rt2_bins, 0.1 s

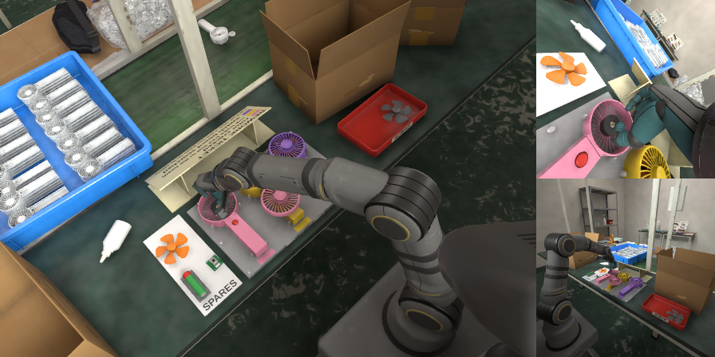R 534 154 59, 0 1 -100, 97 26 1, 14, tips 14 21 91, 14 59 91, 5 36 62. Base. Camera -3 350 922, 47 -31 -83, -66 -74 -10

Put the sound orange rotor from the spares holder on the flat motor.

0 128 143 128 129 126 119 204 128 128 128 128 128 128 128 128 128 128 128 128
